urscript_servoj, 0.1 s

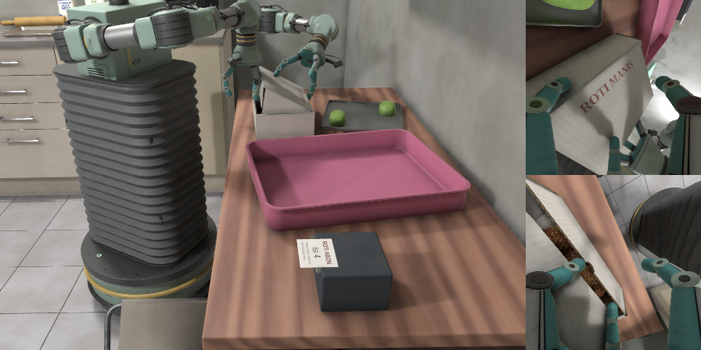R joints 100 2 -92 89 -114 109 78, 444 78 899, -2 -2 -100, -90 45 1, 92, tips 0 -53 147, 46 26 146, -48 26 147. L joints 85 46 -84 71 -66 85 -51, 581 174 924, -1 -83 -56, 74 -38 55, 133, tips 0 74 147, 63 -38 146, -67 -36 146. Torso joints 247. Base. Camera 1203 -1128 1347, -45 76 -46, 87 50 -2
servoj([1.7527, 0.0266, -1.5982, 1.5482, -1.9846, 1.9057, 1.3659]) # right
rq_move(91) # right
set_thumb([0.000, -0.053, 0.147]) # right
set_index([0.046, 0.026, 0.146]) # right
set_middle([-0.048, 0.026, 0.147]) # right
servoj([1.4906, 0.8003, -1.4606, 1.2379, -1.1433, 1.4780, -0.8869]) # left
rq_move(17) # left
set_thumb([0.000, 0.074, 0.147]) # left
set_index([0.063, -0.038, 0.146]) # left
set_middle([-0.067, -0.036, 0.146]) # left
set_torso([0.247])
set_base([0.000, 0.000, 0.0000])

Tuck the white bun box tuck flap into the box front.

servoj([1.7440, 0.0513, -1.5852, 1.6179, -2.0291, 1.8664, 1.4335]) # right
rq_move(87) # right
set_thumb([0.000, -0.054, 0.147]) # right
set_index([0.046, 0.027, 0.146]) # right
set_middle([-0.051, 0.025, 0.146]) # right
servoj([1.4898, 0.8183, -1.4616, 1.3007, -1.1687, 1.4170, -0.8549]) # left
rq_move(45) # left
set_index([0.054, -0.038, 0.148]) # left
set_middle([-0.058, -0.039, 0.147]) # left
set_base([0.000, 0.000, 0.0003])
